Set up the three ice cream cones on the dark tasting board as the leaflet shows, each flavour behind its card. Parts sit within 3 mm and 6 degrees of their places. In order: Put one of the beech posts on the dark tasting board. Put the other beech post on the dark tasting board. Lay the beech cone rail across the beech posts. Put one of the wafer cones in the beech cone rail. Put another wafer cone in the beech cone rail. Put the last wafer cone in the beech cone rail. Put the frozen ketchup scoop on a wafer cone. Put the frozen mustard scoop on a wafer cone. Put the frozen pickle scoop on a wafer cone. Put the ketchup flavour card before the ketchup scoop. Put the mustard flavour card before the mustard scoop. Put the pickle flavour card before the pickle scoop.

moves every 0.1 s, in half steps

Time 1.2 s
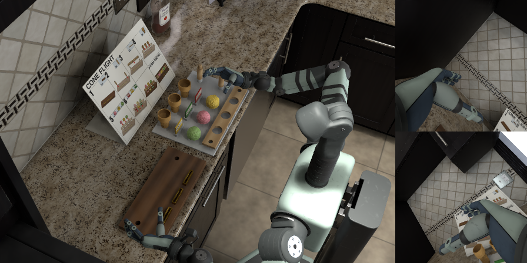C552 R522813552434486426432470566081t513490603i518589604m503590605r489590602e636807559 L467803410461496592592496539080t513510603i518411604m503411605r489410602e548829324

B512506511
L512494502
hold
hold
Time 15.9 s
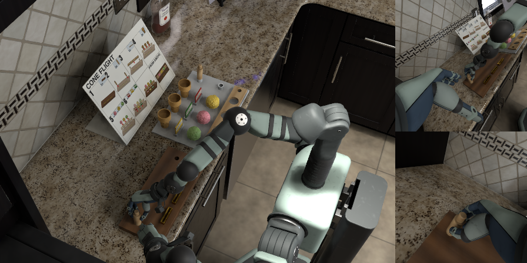C552 R457858441481591462409498541020t513523604i517556605m503555605r490549602e539792491 L481812399530591529570500429080t513510603i518411604m503410605r489410602e526796331

Ri500501500m500501500r500502500
Rt500499500m500501500r500502500
Rt500497500i500503500m500503500r500504500
Rt499494500i500506500m500506500r500507500
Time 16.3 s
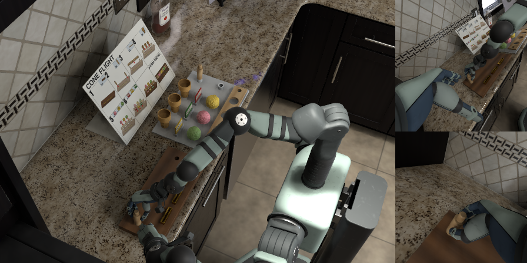C552 R457858441481591462409499541024t513521604i517558605m503557605r490553602e539792491 L481812400530591529570500429080t513510603i518411604m503410605r489410602e526796331

Rt500495500i500505500r500509500
Rr500508500
R504496501
R504482503t500498501i500501500m500502501r500504500
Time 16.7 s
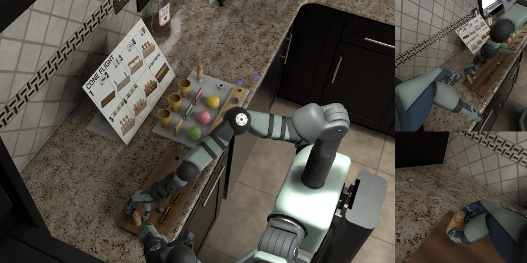C552 R457858441481591462409499541033t513517604i517562605m503562605r490562602e539792491 L481812400530591529570500429080t513510603i518411604m503410605r489410602e526796331

R505464507
R507448509t500497500i500503500m500503500r500503500
R510442516t500498500
R519458541
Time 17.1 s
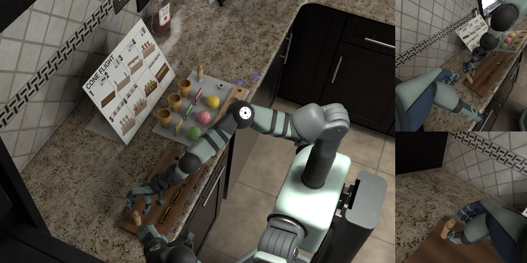C552 R458848444481591462409498541038t513514604i517565605m503565605r490565602e541786493 L481812399530591529570500429080t513510603i518411604m503410605r489410602e526796331

R529480571500502500500t500499500m500501500r500501500e515482569
R536490592498512500500e519488579
R539492598498520500500t500499500m500501500r500501500
R541492601500522500500
